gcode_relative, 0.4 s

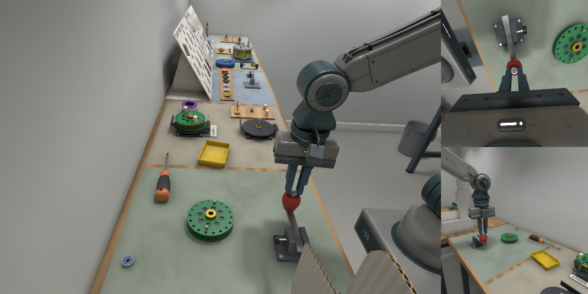R 433 -1 965, 0 0 -100, 100 -10 0, 13. Camera 615 439 1348, -4 -83 -55, -100 1 6

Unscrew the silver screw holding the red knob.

G91 G1 X-0.2 Y0.1 Z-7.8
